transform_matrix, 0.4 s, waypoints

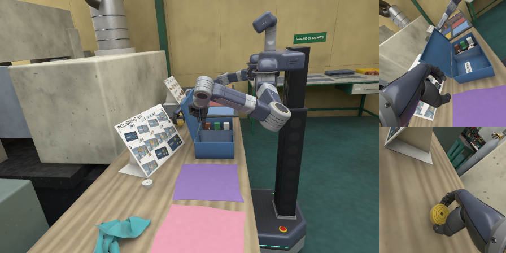R 642 -207 47, 0 0 -100, 77 64 0, 52, tips 15 11 124, 24 78 125, 6 79 125, -10 42 56, -22 41 51. L 384 412 269, 6 -17 -98, -32 93 -18, 36, tips 15 -21 124, 24 -72 125, 6 -72 126, -10 -40 66, -22 -39 59. Base. Camera 256 1344 603, 18 -92 -35, -98 -17 -8
right matrix: -0.644 0.765 0.003 0.642 0.765 0.644 -0.001 -0.207 -0.003 0.002 -1.000 0.047; gripper: 0.052; thumb: 0.015 0.011 0.124; index: 0.024 0.078 0.125; middle: 0.006 0.079 0.125; ring: -0.010 0.042 0.056; little: -0.022 0.041 0.051
left matrix: -0.944 -0.324 0.057 0.384 -0.329 0.928 -0.173 0.412 0.003 -0.183 -0.983 0.269; gripper: 0.036; thumb: 0.015 -0.021 0.124; index: 0.024 -0.072 0.125; middle: 0.006 -0.072 0.126; ring: -0.010 -0.040 0.066; little: -0.022 -0.039 0.059
base: 0.000 0.000 0.000

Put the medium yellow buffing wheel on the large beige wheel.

right matrix: -0.694 0.720 -0.001 0.508 0.720 0.694 -0.004 -0.251 -0.002 -0.004 -1.000 0.121; gripper: 0.037; thumb: 0.015 0.030 0.122; index: 0.023 0.069 0.124; middle: 0.006 0.069 0.123; ring: -0.010 0.043 0.056; little: -0.021 0.041 0.051
left matrix: -0.944 -0.324 0.056 0.384 -0.329 0.928 -0.173 0.412 0.004 -0.181 -0.983 0.269; index: 0.024 -0.073 0.125; middle: 0.006 -0.072 0.125; little: -0.022 -0.039 0.058
